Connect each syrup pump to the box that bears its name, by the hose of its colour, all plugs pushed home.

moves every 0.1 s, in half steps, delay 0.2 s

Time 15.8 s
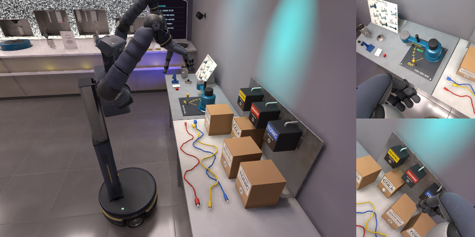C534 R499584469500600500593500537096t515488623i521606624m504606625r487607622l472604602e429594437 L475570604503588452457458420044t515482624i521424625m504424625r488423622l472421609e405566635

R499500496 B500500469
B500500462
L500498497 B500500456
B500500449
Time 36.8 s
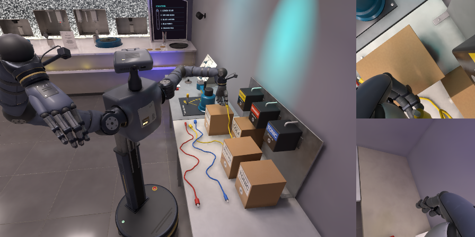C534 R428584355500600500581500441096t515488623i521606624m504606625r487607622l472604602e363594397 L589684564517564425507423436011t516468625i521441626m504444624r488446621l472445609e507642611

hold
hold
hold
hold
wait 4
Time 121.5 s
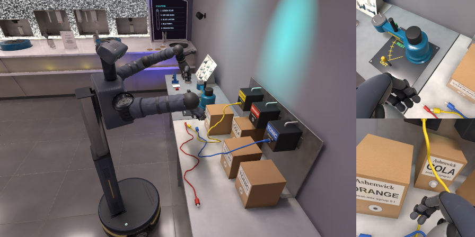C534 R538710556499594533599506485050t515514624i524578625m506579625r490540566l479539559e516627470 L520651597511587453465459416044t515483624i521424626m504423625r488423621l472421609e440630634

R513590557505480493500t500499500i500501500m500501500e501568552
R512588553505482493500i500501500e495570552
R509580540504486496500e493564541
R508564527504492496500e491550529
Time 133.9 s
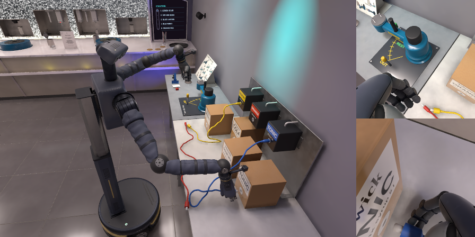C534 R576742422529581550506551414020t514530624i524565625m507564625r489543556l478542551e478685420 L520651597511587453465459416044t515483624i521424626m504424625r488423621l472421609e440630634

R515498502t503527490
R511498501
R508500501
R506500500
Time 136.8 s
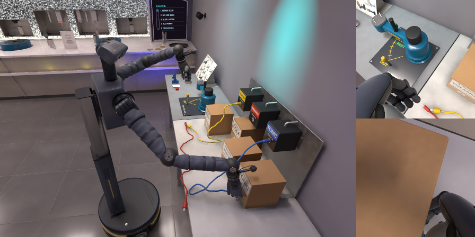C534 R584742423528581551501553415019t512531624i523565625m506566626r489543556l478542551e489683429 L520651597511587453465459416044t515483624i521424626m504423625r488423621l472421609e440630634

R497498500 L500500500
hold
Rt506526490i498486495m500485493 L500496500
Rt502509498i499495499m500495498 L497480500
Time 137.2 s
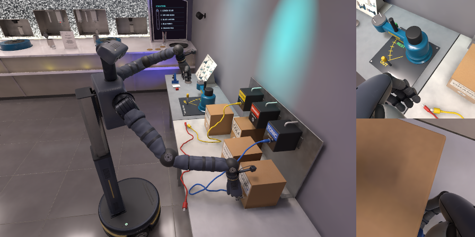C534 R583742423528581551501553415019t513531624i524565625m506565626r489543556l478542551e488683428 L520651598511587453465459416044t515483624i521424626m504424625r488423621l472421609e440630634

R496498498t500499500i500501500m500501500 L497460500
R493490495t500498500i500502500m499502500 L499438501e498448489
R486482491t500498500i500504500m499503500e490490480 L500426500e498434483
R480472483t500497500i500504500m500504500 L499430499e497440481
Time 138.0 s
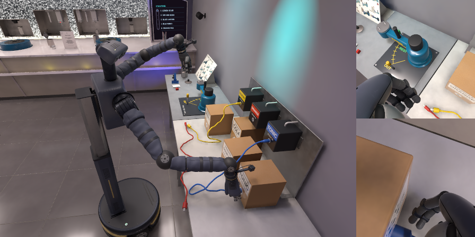C534 R579737419529581551500553415032t514525624i524572625m506572626r489542557l478542551e484681422 L521633597511587453465459416044t515483624i521424626m504424625r488423621l472421609e440615630

R413458502494496500500i500499500r500500502l500500503 L500494500501500499500
R407464510493494501500r500500502l500500502
R407468518493494501500r500500502l500500502
R407472521493494501500r500500502l501499502
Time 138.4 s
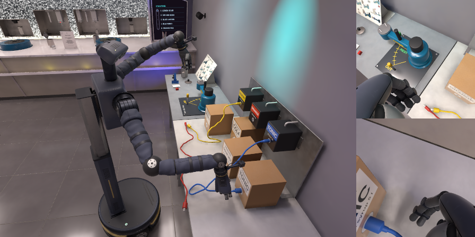C534 R563728417528583548501550413042t515518624i524575625m507576625r490540562l478540557e468677408 L521629597511588453465459416044t515483624i521424626m504424625r488423621l472421609e440612628

R409474521491494502500r500500502
R421478519491494502500r500500502
R437482516
R454488511496498501500
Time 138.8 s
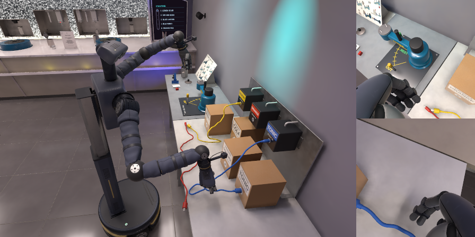C534 R543721421526586544505544410044t515517624i524576626m507576625r490540565l479539559e451679403 L521629597511588453465459416044t515483624i521424626m504423625r488423621l472421609e440612628

R470494508
R486498505
hold
R500500500500498500500
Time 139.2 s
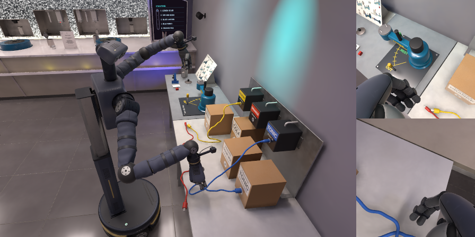C534 R532719424525588541507541409044t515517624i524576626m507576625r490540566l479539559e443682403 L521629597511588453465459416044t515483624i521424626m504424625r488423621l472421609e440612628

hold
R500500500500500500500
B499500500
B491500501
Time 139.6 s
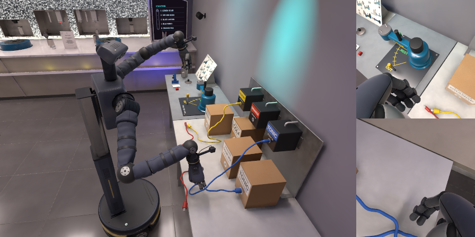C534 R532718424525588541507541409044t515517624i524576626m507576625r490540566l479539559e442682403 L521629597511588453465459416044t515483624i521424626m504424625r488423621l472421609e440612628

B477500502
B462500502
B451500502
B446500502
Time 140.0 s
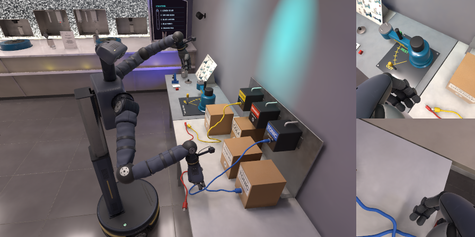C534 R530719423524588541507541409044t515517624i524576626m507576625r490540566l479539559e439682401 L518630597511588453465459416044t515483624i521424626m504423625r488423621l472421609e435612626

B448500503
R501500501 B455500503
B468500502
B484500501
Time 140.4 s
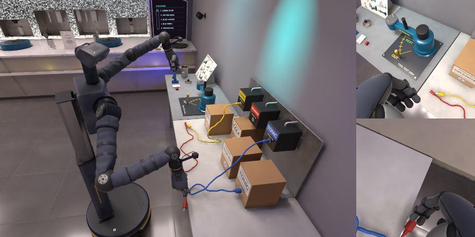C534 R509718413524587542508541409044t515517624i524576626m507576625r490540566l479539559e420682392 L495628586512588453465460415044t515483624i521424626m504424625r488423621l472421609e415612616

B496500504
B500500514
B501500527
R500498503 L496500504 B500500539
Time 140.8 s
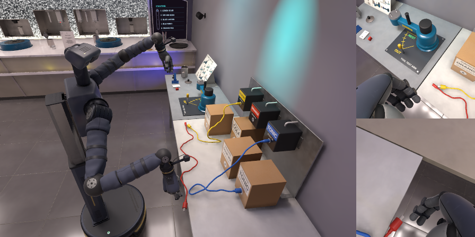C534 R502718410524588542509541409044t515517624i524576626m507576625r490540566l479539559e413682388 L487628583512588454466460415044t515483624i521424626m504424625r488423621l472421609e406612613

B500500550
R497498503 L493498504 B500500559
L498500504500498500500 B500500566
R503500503 B500500571
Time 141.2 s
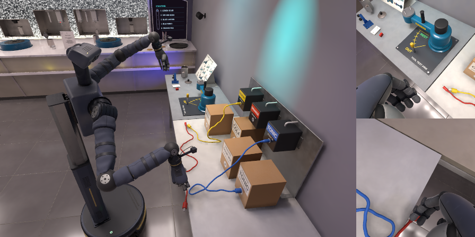C534 R511718426519588544519541411044t515517624i524576626m507576625r490540566l479539559e425682394 L478629597517588455476460412044t515483624i521424626m504424625r488423621l472421609e394612617

L500500500 B500500575
R499498501 B500500577
B500500577
B500500574
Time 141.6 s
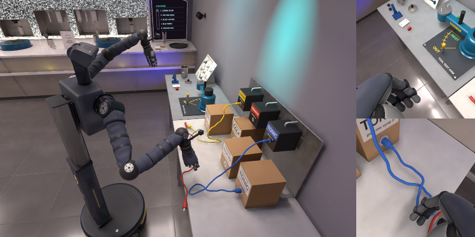C534 R524719459509588547537541417044t515517624i524576626m507576625r490540566l479539559e447682410 L455629619526588460496460409044t515483624i521424626m504423625r488423621l472421609e369612621

B500500569
B500500562
B500500553
R500500497 B500500543
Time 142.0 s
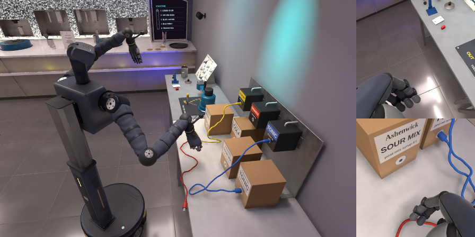C534 R529718497499588548555541427044t515517624i524576626m507576625r490540566l479539559e465682431 L426629637535588467516459410044t515483624i521424626m504423625r488423621l472421609e341612620

L501500499 B500500532
R500500497 L503500497 B500500521
hold
R502502496 L504500499500502500500
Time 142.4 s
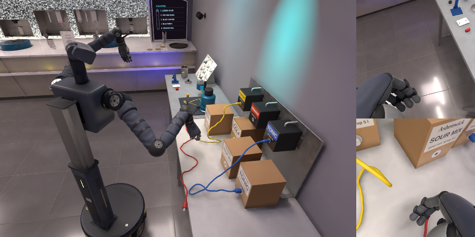C534 R528718519492588547564541435044t515517624i524576626m507576625r490540566l479539559e473682446 L407629645539588472528459413044t515483624i521424626m504423625r488423621l472421609e325612616

hold
L501498499
hold
hold
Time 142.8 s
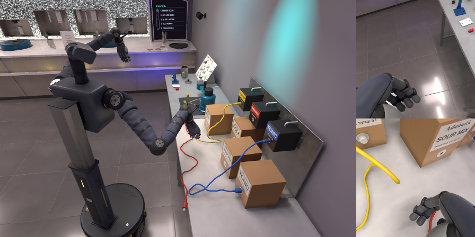C534 R528719521491588547565541436044t515517624i524576626m507576625r490540566l479539559e474682447 L405629645539588472529459413044t515483624i521424626m504424625r488423621l472421609e324613615

hold
hold
R493500483501510501500
R481500463504522504500
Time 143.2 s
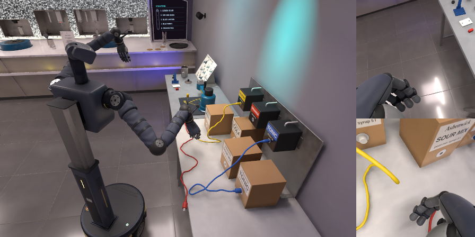C534 R528719521492588547565541436044t515517624i524576626m507576625r490540566l479539559e474682447 L405629645539588472528459413044t515483624i521424626m504424625r488423621l472421609e324612615

R471502446505534506500
R466502434507544507500
R462504430507546507500e438528475
R465506430508546506500e440510465
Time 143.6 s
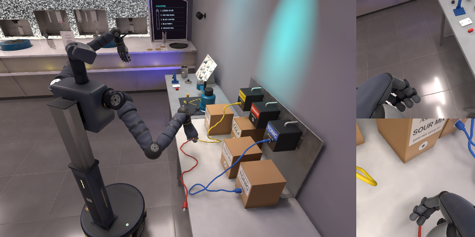C534 R523719512498586551550545426044t515517624i524576626m507576625r490540566l479539559e467686444 L405629645539588472528459413044t515483624i521424626m504423625r488423621l472421609e324612615

R466506431510546505500e440500462
R466506431510546505500e435508472
R466506434510546505500e432518483
R466508434510546505500e430522490
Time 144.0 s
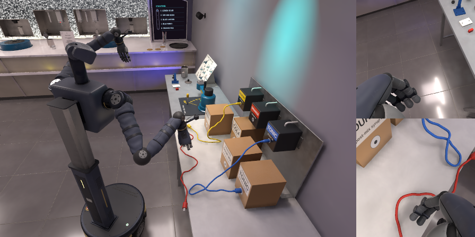C534 R516720497513583555520552417044t515517624i524576626m507576625r490540566l479539559e454689437 L405629645539588472528459413044t515483624i521424626m504424625r488423621l472421609e324612615

R467510436510546502500e427524496
R470512436511546501500e426522498
R470512436511546501500
R468512437510546499500
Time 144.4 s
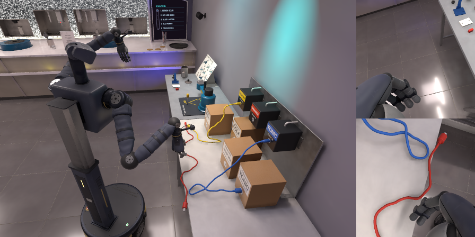C534 R510721483531579554490559420044t515517624i524576626m507576625r490540566l479539559e438694434 L405629645539588472528459413044t515483624i521424626m504424625r488423621l472421609e324612615

R470512439509546498500
R471514440510546496500
R474516440510546496500
R475518442509546495500e443512521
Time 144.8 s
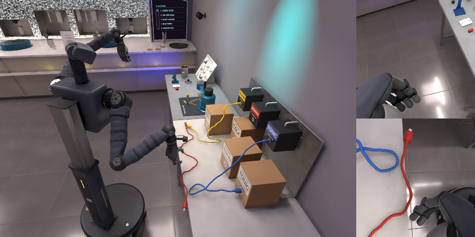C534 R504724469549574546464565433044t515517624i524576626m507576625r490540566l479539559e422698436 L405629645539588472528459413044t515483624i521424626m504423625r488423621l472421609e324612615

R475518442509548495500
R475518442507548493500
R477520443507546493500
R478520445506546492500e462522542
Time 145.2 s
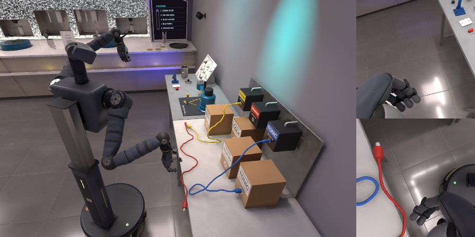C534 R500727455566569530446571454044t515517624i524576626m507576625r490540566l479539559e409702441 L405629645539588472528459413044t515483624i521424626m504423625r488423621l472421609e324612615

R479522443506546492500e468524545
R481526445505546490500e474520539
R484526445505546490500e482524543
R486526445502548490500e496536562
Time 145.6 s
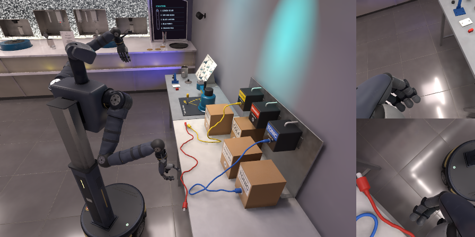C534 R495732442577564509439576479044t515517624i524576626m507576625r490540566l479539559e401706449 L405629645539588472528459413044t515483624i521424626m504424625r488423621l472421609e324612615

R489530445502548490500e512544577
R492536446502546490500e525544582
R496540445499546490500e538540582
R499542445498546489500e549536577
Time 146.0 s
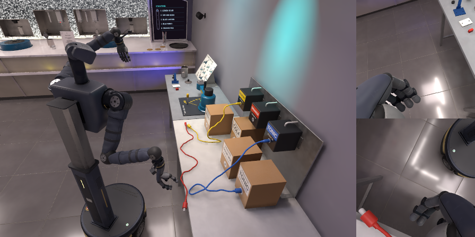C534 R493738429580558483442581502044t515517624i524576626m507576625r490540566l479539559e399713462 L405629645539588472528459413044t515483624i521424626m504424625r488423621l472421609e324612615

R504544451498540491500e558528569
R510542459498530494500e562520558
R515532471499518496500e557514543
R515524484499508499500e546508531
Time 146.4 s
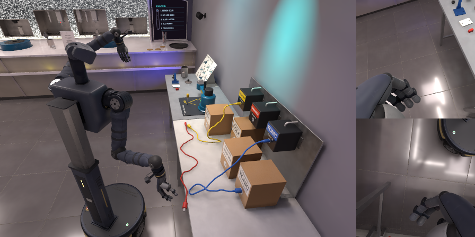C534 R493747416575552459451585518044t515517624i524576626m507576625r490540566l479539559e409721478 L405629645539588472528459413044t515483624i521424626m504424625r488423621l472421609e324612615

R509512492e527504516
R503504497
hold
hold
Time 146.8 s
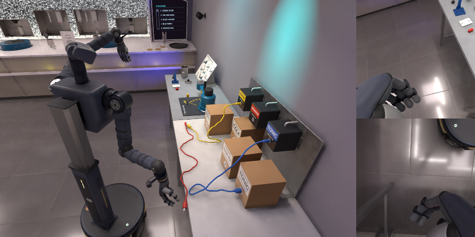C534 R495752413573551454453586521044t515517624i524576626m507576625r490540566l479539559e418723485 L405629645539588472528459413044t515483624i521424626m504423625r488423621l472421609e324612615

R512496505500502500500t500503500i500497500m500497500
R524496509500504500500t501505499m499497499r500500499e533502516
R534500505499504501500t500502500m500497500r501500500e550500523
R537506499t500506499i500496499m500497499r500500499e555498523
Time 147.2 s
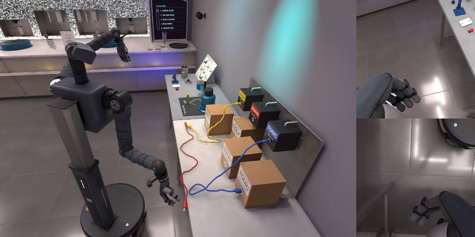C534 R496751414572551453453586521042t515519624i524575626m507575625r490540566l479539559e419723485 L405629645539588472528459413044t515483624i521424626m504424625r488423621l472421609e324612615

R539510492t500498501i500499500m500500501r500500501e557496519
R535514488499502499500t500499501i500501500e553496515
R525514486e542494508
R519512488e531494505
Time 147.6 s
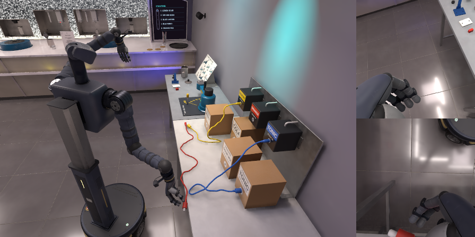C534 R504753413572551452453586521036t515522624i524572625m506573625r490540566l479539559e431723490 L405629645539588472528459413044t515483624i521424626m504423625r488423621l472421609e324612615

R512508492e525494504
R509506495e521496506
Re511498504
hold
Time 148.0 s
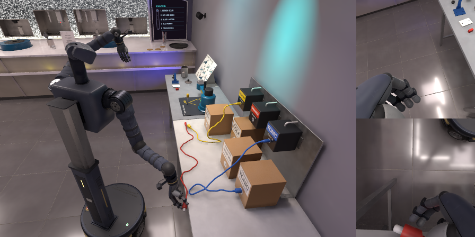C534 R508755411571550451454586521039t515520625i524573625m506574626r490540566l479539559e438721491 L405629645539588472528459413044t515483624i521424626m504424625r488423621l472421609e324612615

hold
Rt500505500i500495500m500495500
Rt500506500m500494500
Rt500506500i500495500m500494500
Rt500505500i500495500m500494500
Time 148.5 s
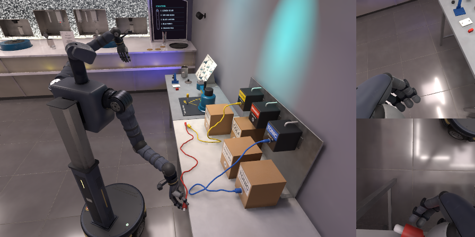C534 R508756410571550451454586521034t515522625i524571626m506571626r490540566l479539559e440721492 L405629645539588472528459413044t515483624i521424626m504424625r488423621l472421609e324612615

Rt500505500i500495500m500494500
Rt500505500i500495500m500494500
Rt500500499i500494500m500499499
Rt500507498i499497499m500496498r500500499
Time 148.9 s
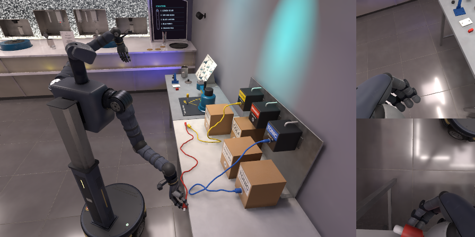C534 R508756410571550451454586521023t515527625i524565626m506565626r490540566l479539559e440721492 L405629645539588472528459413044t515483624i521424626m504424625r488423621l472421609e324612615

Rt501518495i499493498m500491496r500500497l500500498
Rt503528491i498490496m499487495
Rt503528490i498488496m499486494r500500497l501500497
Rt503528490i498487496m499485494r500500497
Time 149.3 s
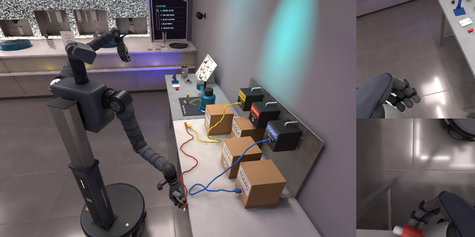C534 R508756410571550451454586521021t515528624i524564626m507564626r490540565l479539558e440721492 L405629645539588472528459413044t515483624i521424626m504423625r488423621l472421609e324612615

Rr500500497l501501497
Rr500500497
Rr500500497l500500498
R500498500i498487495l500500498
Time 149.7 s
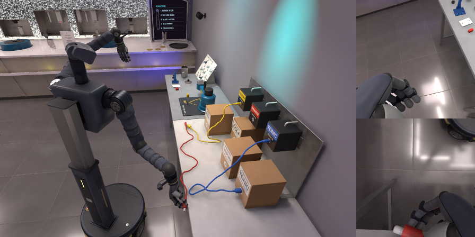C534 R508756410571550451454586521020t515529625i524563626m506564626r490540561l479540555e440721492 L405629645539588472528459413044t515483624i521424626m504423625r488423621l472421609e324612615

R500492500499500501500r500501497l500500498e507498507
R499486501496498501500e513498515
R500478506491496502500e517498525
R499468511487494503500r499501499l500501499e517496531
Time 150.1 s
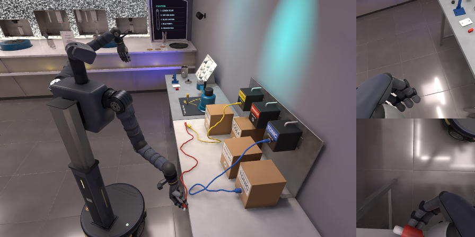C534 R508754410571550451453586520020t515529625i524563625m506564626r490540558l479540553e440721492 L405629645539588472528459413044t515483624i521424626m504423625r488423621l472421609e324612615

R504454520484488503500
R511446530483480505500
R518438548480470504500r500501499l500501499
R529434563479460503500
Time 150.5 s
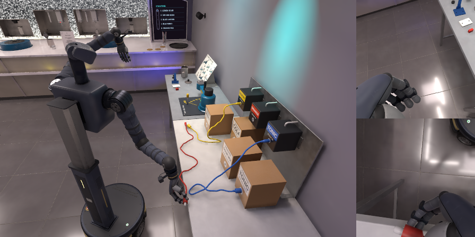C534 R509746414574547452450586508020t515529625i524563625m506564626r490541557l478541552e442721498 L405629645539588472528459413044t515483624i521424626m504424625r488423621l472421609e324612615

R532438573483456502500e470506508
R535444576486454502500e472506498
R535450576487452501500
R535454579490450501500
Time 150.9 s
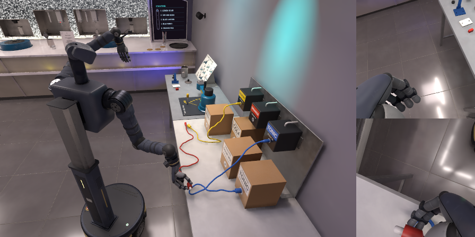C534 R515732429585543469450584481020t515529625i524563625m506564626r490542556l478542551e437722501 L405629645539588472528459413044t515483624i521424626m504424625r488423621l472421609e324612615

R533456583490450501500
R533460586491450502500e494502487
R530464588494452502500e500500482
R529466590496452504500e510500484
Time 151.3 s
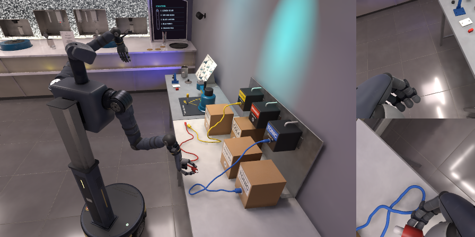C534 R523723448591542498461581457020t514529625i524563625m507564626r490542556l478542551e434722501 L405629645539588472528459413044t515483624i521424626m504424625r488423621l472421609e324612615

R528470592494452505500e515498487
R527474594494454505500e520496490
R524480596495456507500t505528489i498488496r500501500e523494493
R521484599497456508500e527494497
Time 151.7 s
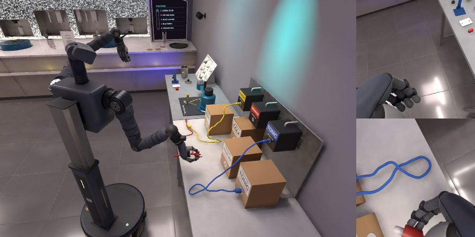C534 R529716469584546527476577441020t514529625i524563625m507564626r490542556l478542551e435722497 L405629645539588472528459413044t515483624i521424626m504423625r488423621l472421609e324612615

R518488602495458510500e528494502
R516494603495462510500e528494507
R514500603492466509500e525492510
R511504603492468509500e523492514
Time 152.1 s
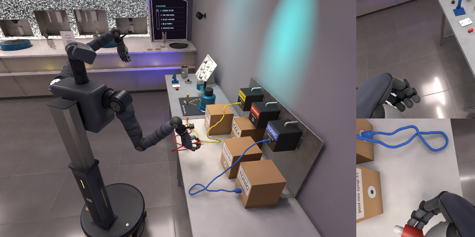C534 R533713492569553550491574433020t515529624i523564625m507564626r490543556l478542551e441721497 L405629645539588472528459413044t515483624i521424626m504423625r488423621l472421609e324612615

R506508604492470509500e521492521
R505512605492472509500e521492524
R505516605490476509500e521492527
R502520602490478509500e518490529
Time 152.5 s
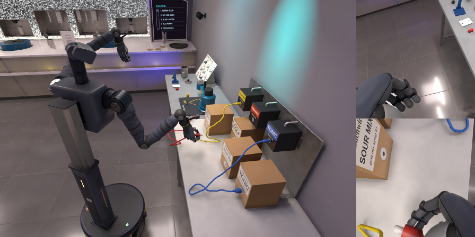C534 R534715515552561560502569428020t515529624i523564625m507564626r490543556l478542551e446719500 L405629645539588472528459413044t515483624i521424626m504424625r488423621l472421609e324612615

R501524603490480509500e516490534
R501526603488482508500
R501528601488484508500
R501532601488484508500
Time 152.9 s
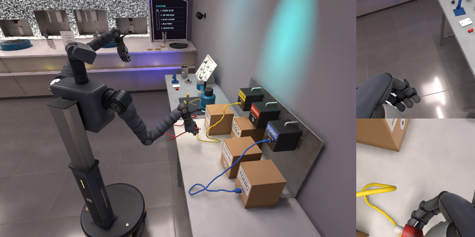C534 R534720538537569561510563423020t516530624i523564625m507564626r490543556l478542551e450717507 L405629645539588472528459413044t515483624i521424626m504423625r488423621l472421609e324612615

R501536601488488508500t502527490
R504540598487492506500
R508548594488500505500e518474551
R516554585491506505500e521468554
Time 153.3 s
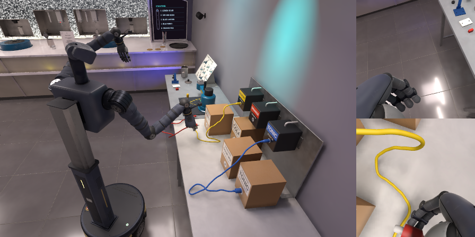C534 R534728560527577558514556418020t515530624i523564625m507564626r490543556l478542551e453714517 L405629645539588472529459413044t515483624i521424626m504424625r488423621l472421609e324612615

R527550561493512504500e518466556
R533540537496516504500
R533526519499512501500
R529512506500508500500
